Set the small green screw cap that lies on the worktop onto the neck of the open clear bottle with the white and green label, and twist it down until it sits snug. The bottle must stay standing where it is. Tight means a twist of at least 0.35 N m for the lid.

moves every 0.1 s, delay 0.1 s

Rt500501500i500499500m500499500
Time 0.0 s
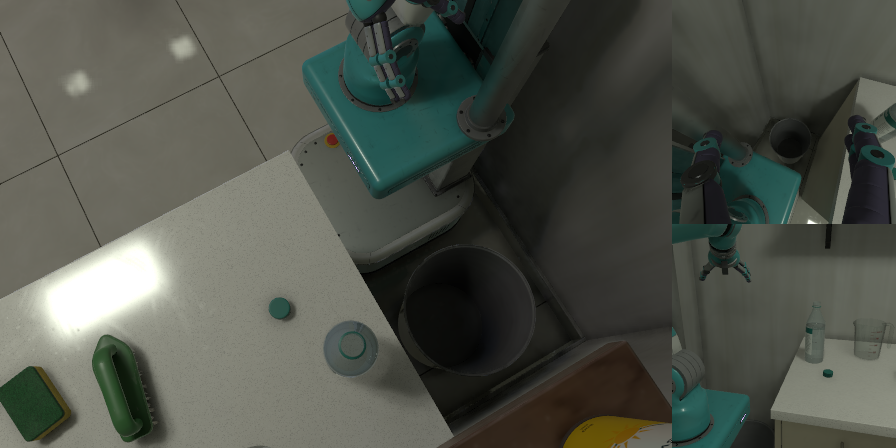C575 R527655346566557452442499419106t500437622i510562623m490562623e544641405

R498501500500500501500t500509500i500491500m500491500
R496502499501500503500t500512500i500488500m500488500
R492504497502500507500t500511500i500489500m500489500
R488507495502499510500t500509499i500490499m500490499
R483510491503498514500t500507499i500490499m500490499
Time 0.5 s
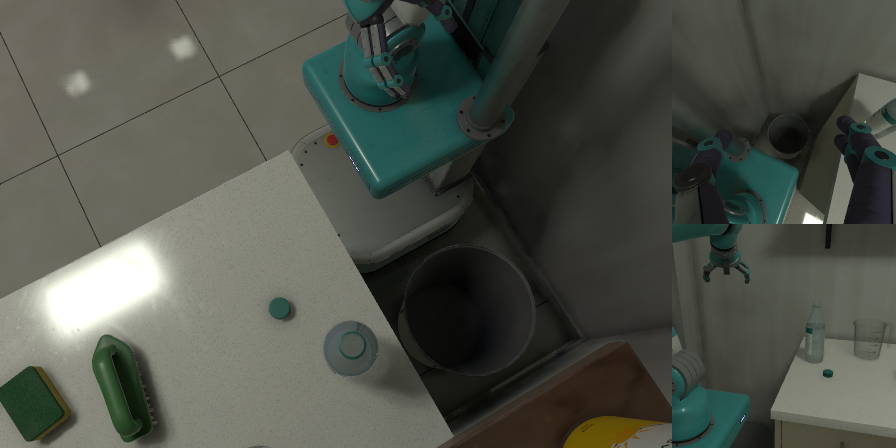C575 R526655346564560453442498419093t500446623i510553624m490553624e543641405

R479512487504498516500t500506500i500489500m500489500
R475515482504498518500t500506500i500495500m500495500
R472519477504498518500t500507500i500495500m500495500
R470521472503497517500t500502500i500499500m500499500
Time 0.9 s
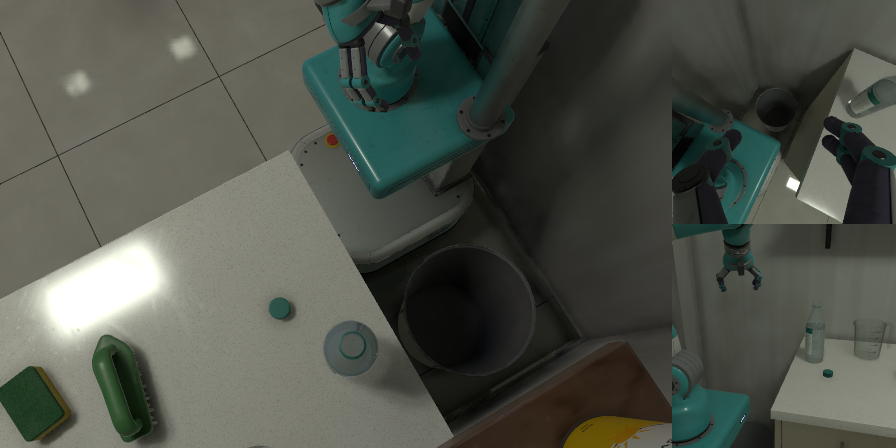C575 R516662341549577459447489416071t500455622i510540623m490540623e536639405

R469523467503497515500t500507501i500490500m500490500
R469526465503497513500t500501500i500498500m500498500
R471527464502497510500t500502500
R473528463501496506500t500513498i500492499m500492499
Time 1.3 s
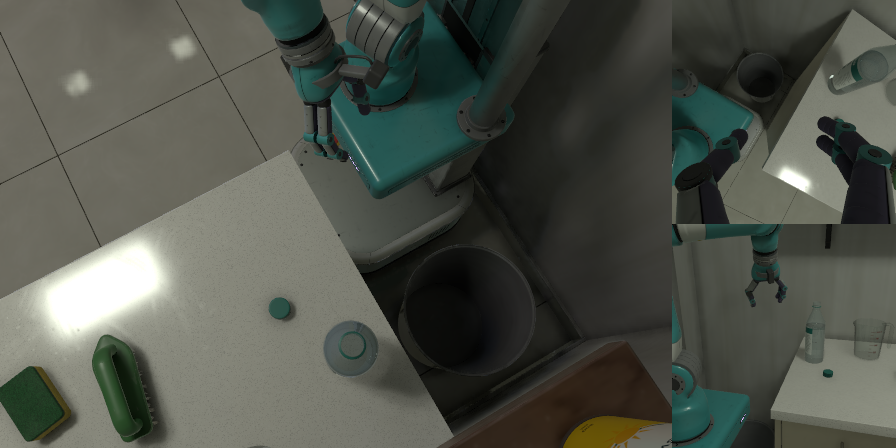C575 R505670329534587464453483413062t500460623i510536623m490536623e525637397

R474529463501496503500t500501500i500502500m500502500
R475531463500496500500t500499500
R476532463499496498500
R477534464498496495500
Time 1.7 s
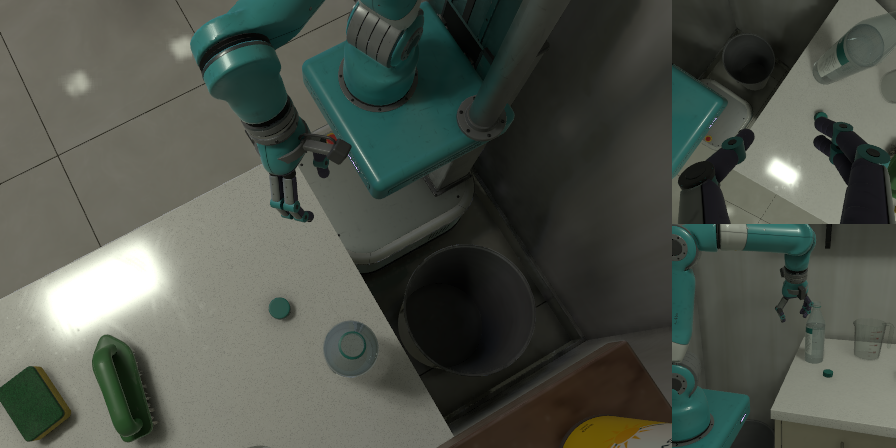C575 R492684311530590469461482410056t500464622i510535623m490535623e513637382

R478537466497496492500
R479539468496495489500
R480541470495495486500
R482541474494495484500
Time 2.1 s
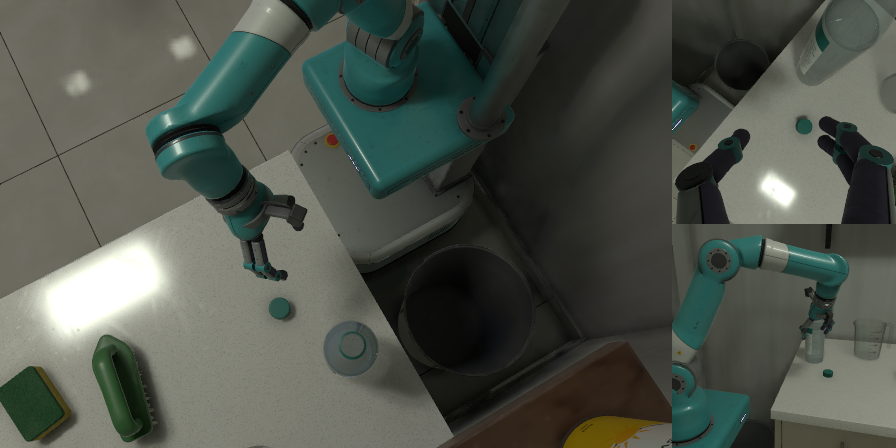C575 R483700296542585469465484408061t500462622i510537623m490537623e499644365

R485541478494495483500
R488536484494496484500
R491531489494497486500
R494523494495498489500
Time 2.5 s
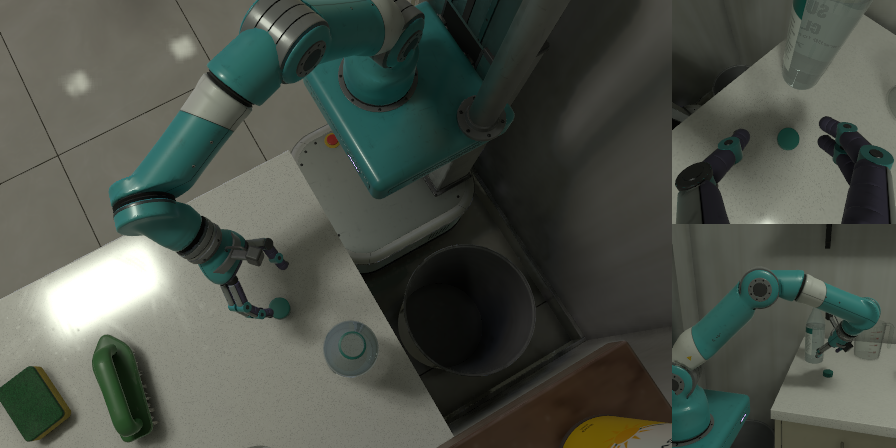C575 R477715287561572467468485406061t500462622i510537623m490537623e484659352

R496514497497499493500
R498507498499500496500
hold
R500501500500500500500
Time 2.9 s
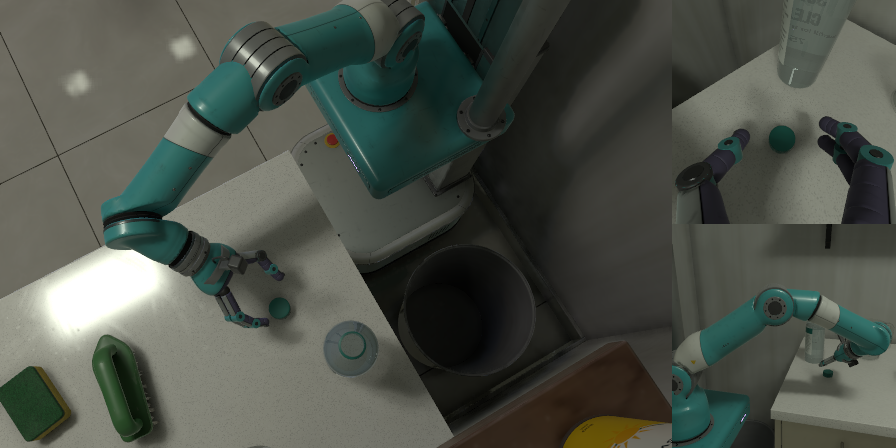C575 R475723284572560465468484407061t500462622i510537623m490537623e478667348

hold
Rt500501500i500499500m500499500
R502501500t500505500i500495500m500495500
R504505499
R505511498i500495500m500495500
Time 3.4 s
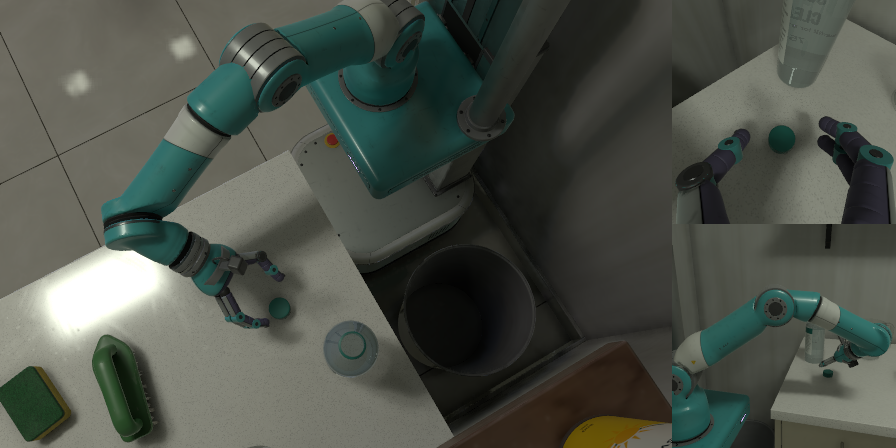C575 R475724284572560465468484407059t500463622i510536623m490536623e478667348

R506518497t500501500i500499500m500499500
R506520498t500509498i500493499m500493499
R505518498t500503500i500498500m500498500
R503515499t500509498i500493499m500493499
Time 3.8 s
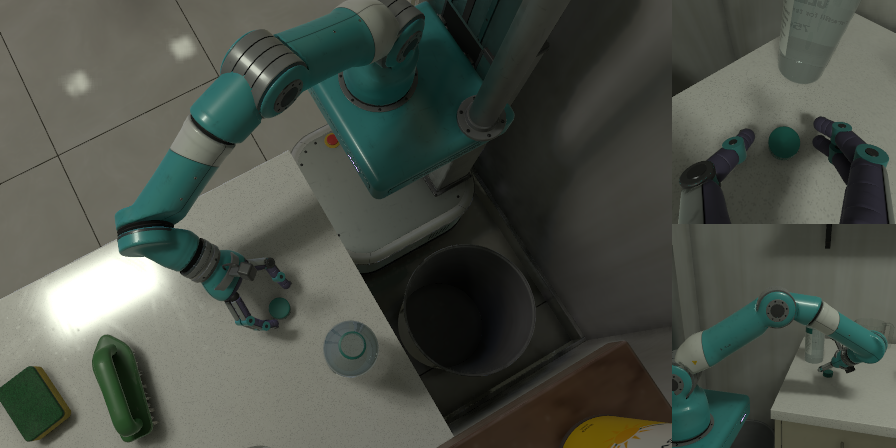C575 R478730283572560465468484407050t500468622i510532623m490532623e478669347

R501511500t500498500i500501500m500501500
R500506500
Rt500496501
hold
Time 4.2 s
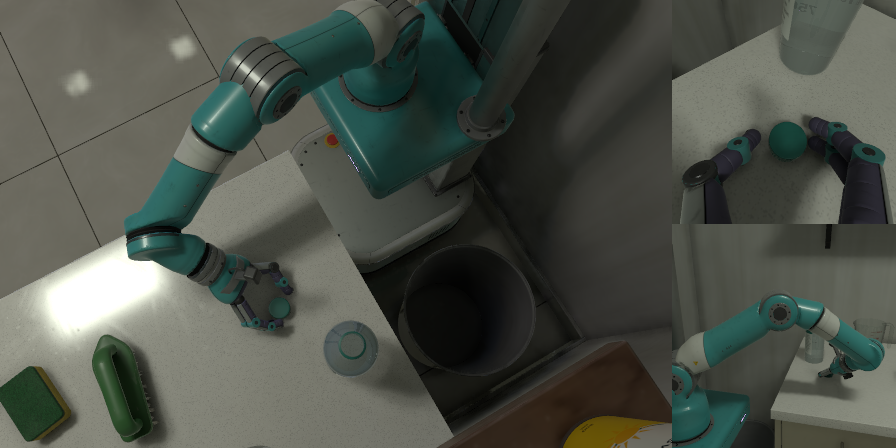C575 R479735283572560465468484407042t500472621i510528623m490528623e478671346

Rt500498501
Rt500500501i500500501m500500501
Rt500508500i500491500m500491500
R500501500t500512500i500488500m500488500
Rt500512500i500488500m500488500
Ri500492500m500492500
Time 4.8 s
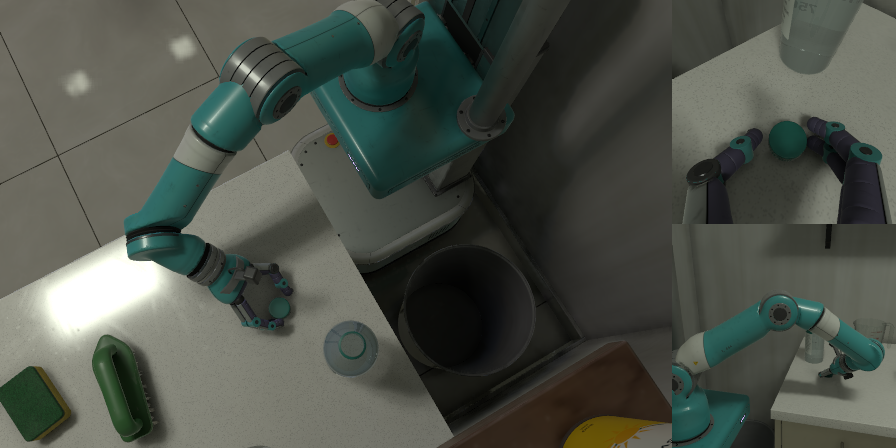C575 R478735283572560465468484407035t500476622i510525623m490525623e478671345

Rt500502499i500499499m500498499
Rt500504498i500500499m500496498
R500497500500500501500
R500492500501500503500t500507498i500496499m500491498
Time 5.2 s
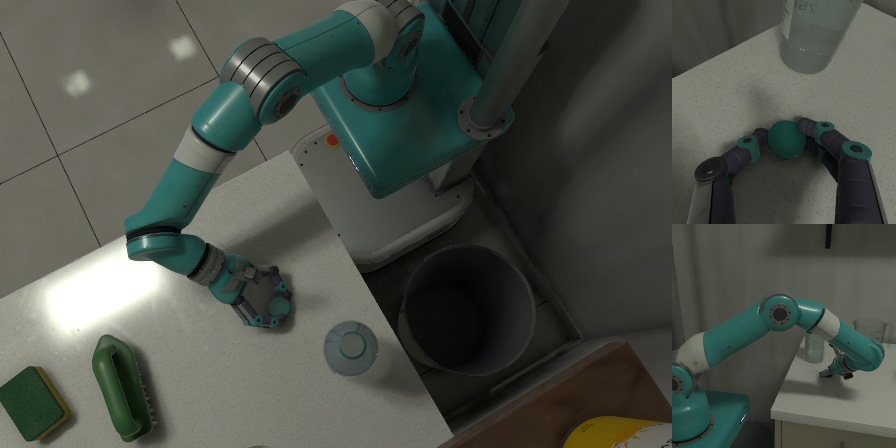C575 R478735283572560465468484407027t500479623i510518623m490523624e478671345

R501482499502500506500t500504499i500498500m500493499
R501471498503501510500
R501460498504502513500
R502451496504502514500
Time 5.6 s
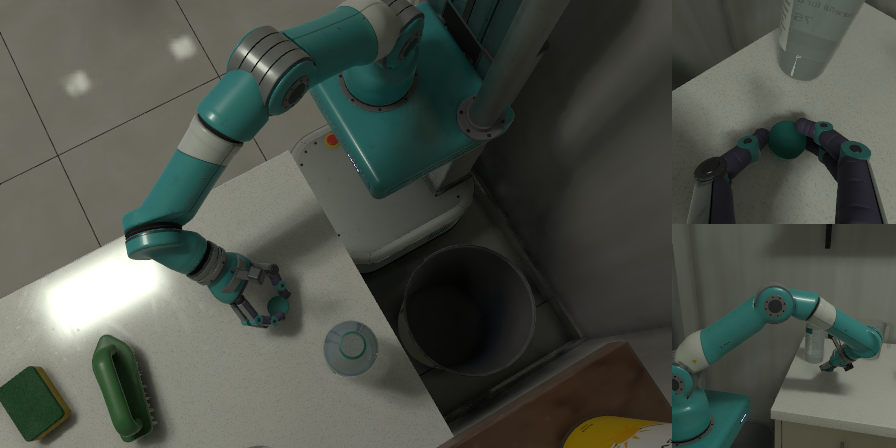C575 R479730283568566466469484406025t500480622i510516622m490523623e482665347

R504447494504502512500
R506447493503502509500
R508448492
R510449490499501498500
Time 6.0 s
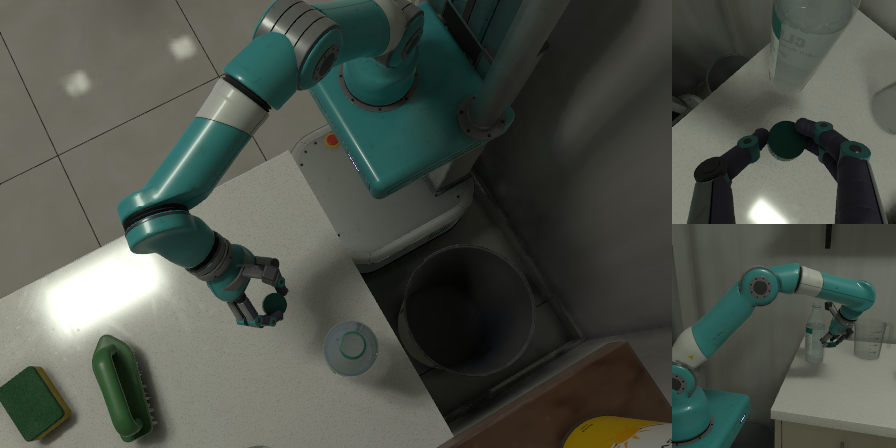C575 R480706280552580469469483406025t500480622i510517622m490523623e490656351

R514450489497501492500
R518452490496500487500t500505499i500499500m500492498
R518458491495499485500t500506499
R516467493495499485500i500498500m500491498
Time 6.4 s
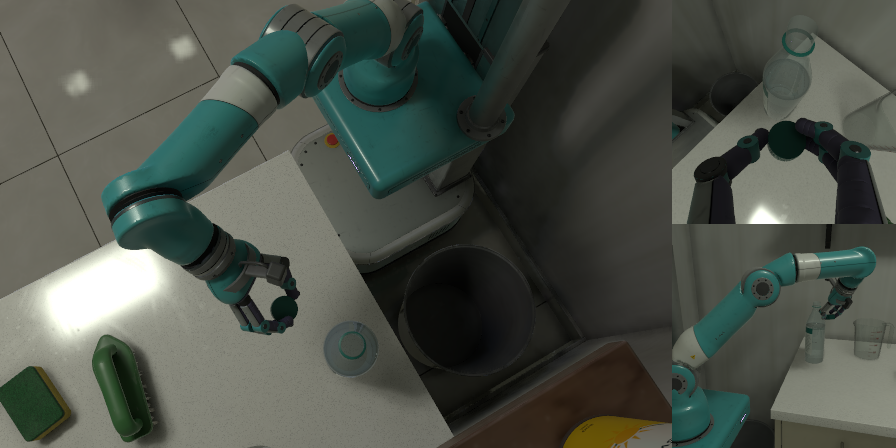C575 R486684276558574466467483407025t500480622i510517622m490523623e490659348

R512477495495499488500t500507498
R508486497497499492500m500490498
R504493498498500495500t500506498m500491498
Rt500504499i500501500m500492498
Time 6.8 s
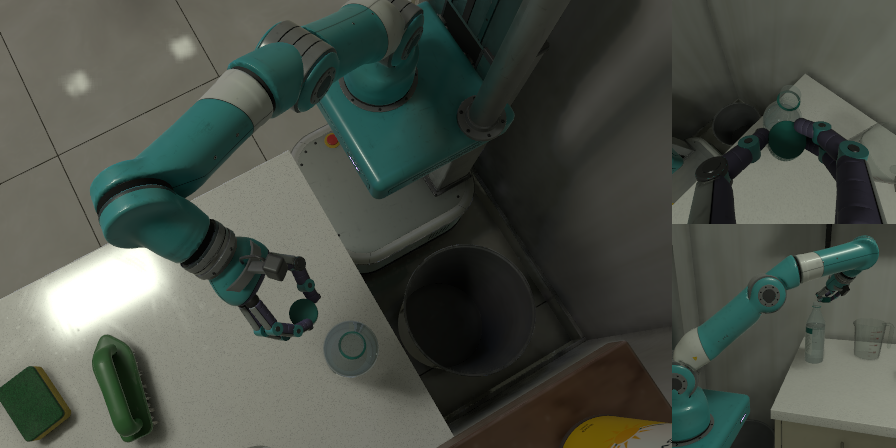C575 R492673274569562463465483408024t500481622i510515622m490522623e488662345

Rt500503499
Rm500493498
hold
R503500498
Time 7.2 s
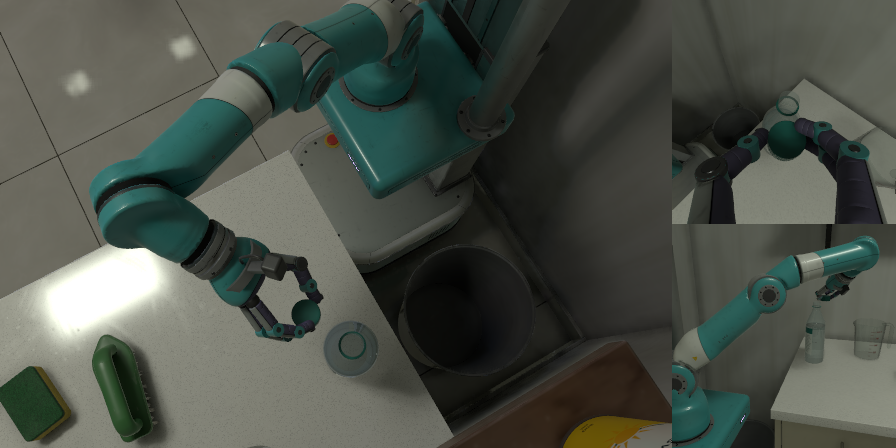C575 R492673274570560462464483408025t500480622i510516622m490522623e488662346

R508500496
R515500491
R523500486
R526501484500499501500
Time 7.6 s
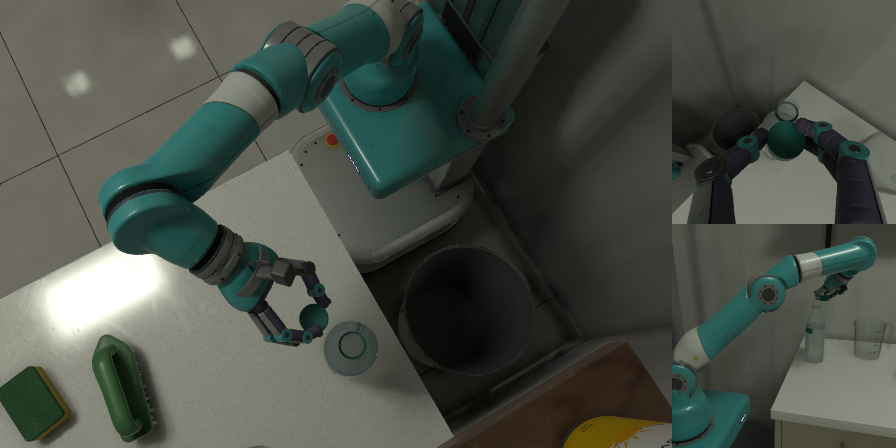C575 R495673272570560462464483408025t500480622i510516622m490522623e490661345

R524503486
R516506490
R508510495500500501500
R502511499
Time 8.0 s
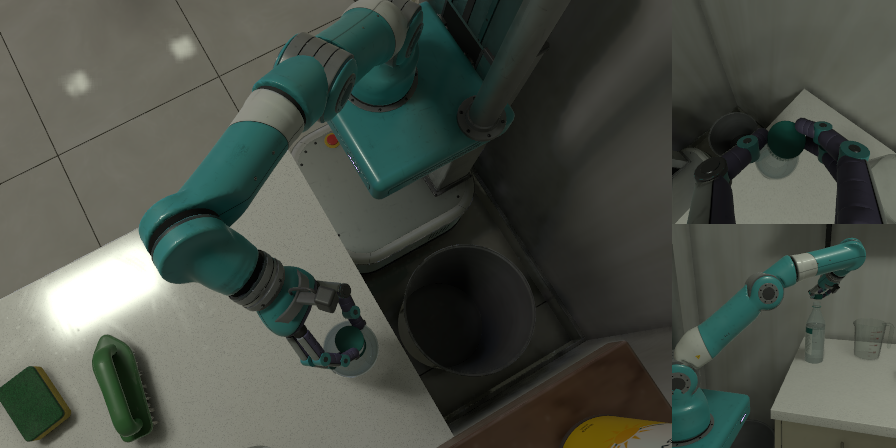C575 R505674266570561463466483408025t500480622i510516622m490522623e494662342

R500509500
R500507500
R500506500
R500504500
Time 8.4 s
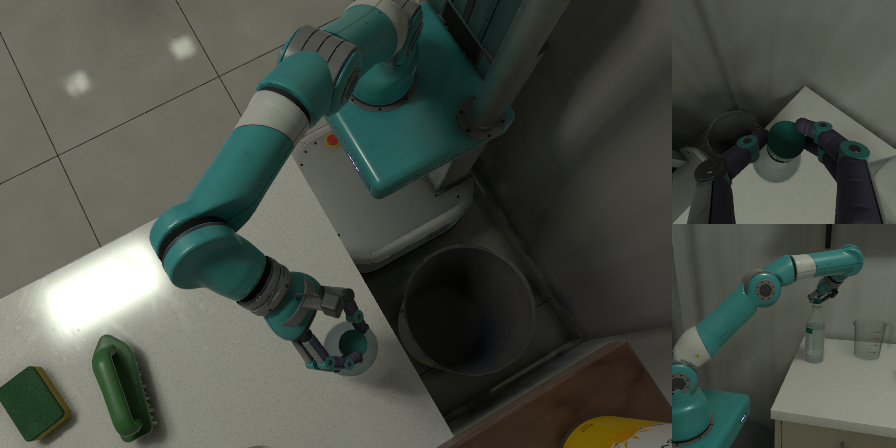C575 R506678265569562463466483408025t500480622i510516622m490522623e496660343

hold
hold
Rt500505499
R501504500t500506499i500499500m500493499
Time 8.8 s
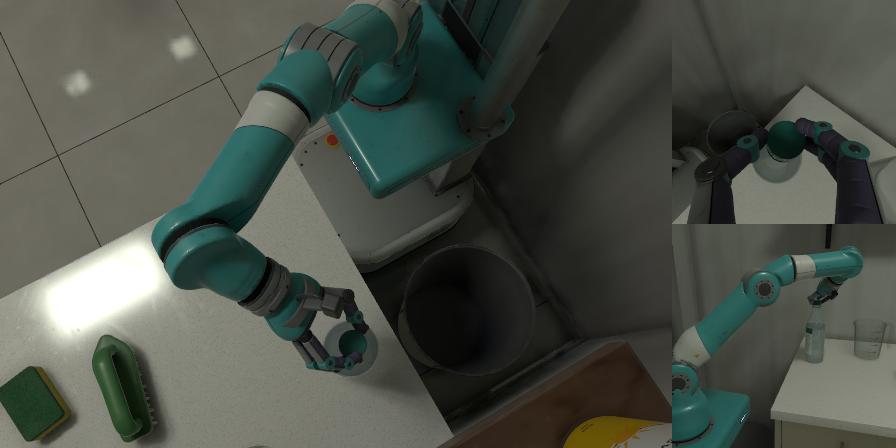C575 R506679265569562463466483408025t500480622i510516622m490522623e496659344

R502506500
R502506500500502500500
R501506499500504500500t500506498m500490498
R501506499501507500500i500497499
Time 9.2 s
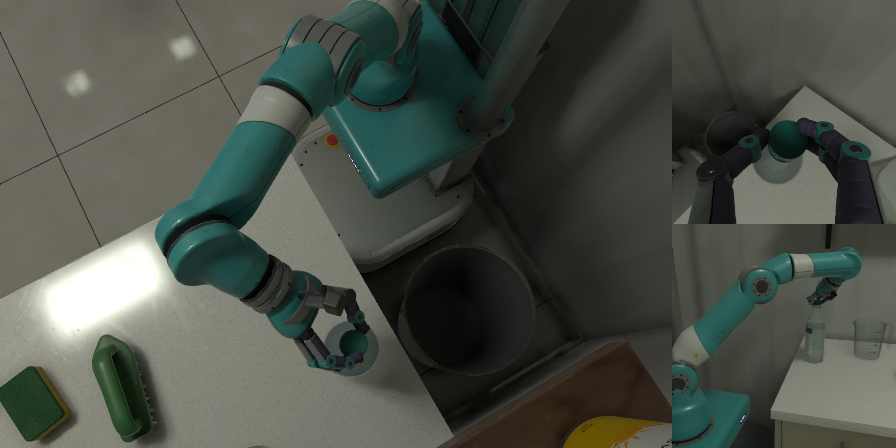C575 R506680266569561461465482408025t500481622i510517622m490523624e496658345

R501506499501511500500
R502505499501515501500m500490498
R502505499502519501500
R502505499502522500500
